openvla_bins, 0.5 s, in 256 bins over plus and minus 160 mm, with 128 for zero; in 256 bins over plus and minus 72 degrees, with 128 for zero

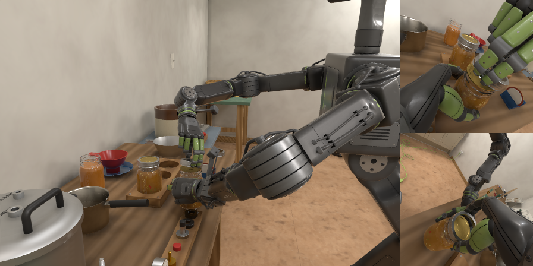R -25 87 969, -12 99 5, 32 9 -94, 66, tips 15 5 125, 23 86 125, 6 86 125, -10 43 56, -22 42 51. L -29 172 983, 16 25 95, 98 6 -18, 72, tips 15 -3 124, 23 -90 126, 7 -90 125, -10 -43 56, -22 -41 51. Base. Camera 500, 1 -96 -27

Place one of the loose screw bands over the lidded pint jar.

126 134 124 140 129 122 135 128 128 128 128 128 128 128 128 128 128 128 128 128 128 128 128 128 128 128 128 128 151 129 127 128 128 128 128 128 128 128 128 128 128 128 128 128 128 128 128
